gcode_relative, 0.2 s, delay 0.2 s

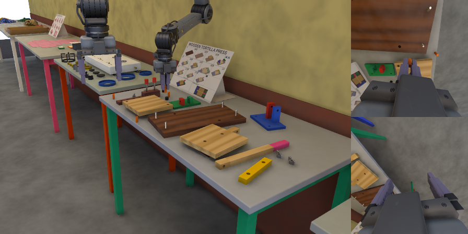R 607 -267 1153, 0 0 -100, 0 -100 0, 94. L 214 33 984, 0 0 -100, 0 -100 0, 11. Base. Camera 1563 -316 1407, -89 26 -38, 28 96 0

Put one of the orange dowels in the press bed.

T2 G91 G1 X-1.1 Y18.0 Z-5.7 A0.0 B0.0 C6.6 S0.5
